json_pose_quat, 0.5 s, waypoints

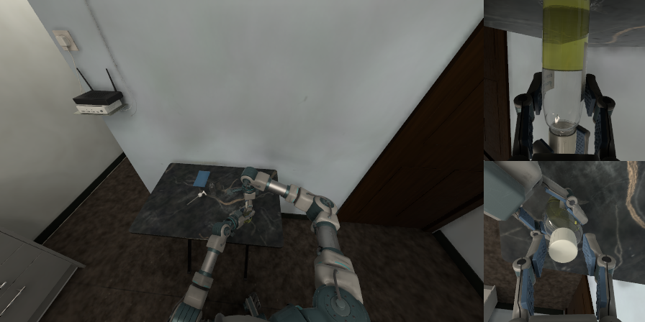R 524 -255 909, -1 0 -100, 97 -23 -1, 45. L 524 -259 838, 40 -83 -38, 90 44 -1, 44. Base. Head -23 42. Camera 91 -37 1661, 68 -28 -67, -39 -92 0
{"right": {"position": [0.524, -0.255, 0.909], "rotation": [0.002, -0.783, -0.622, 0.003], "gripper": 0.045}, "left": {"position": [0.524, -0.259, 0.838], "rotation": [0.470, 0.437, 0.707, -0.297], "gripper": 0.044}, "base": [0.000, 0.000, 0.000], "head": [-0.396, 0.735]}

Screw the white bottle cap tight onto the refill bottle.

{"right": {"position": [0.524, -0.255, 0.912], "rotation": [0.005, -0.489, -0.872, 0.000]}, "left": {"position": [0.524, -0.258, 0.837], "rotation": [0.469, 0.442, 0.706, -0.295], "gripper": 0.039}, "head": [-0.379, 0.733]}
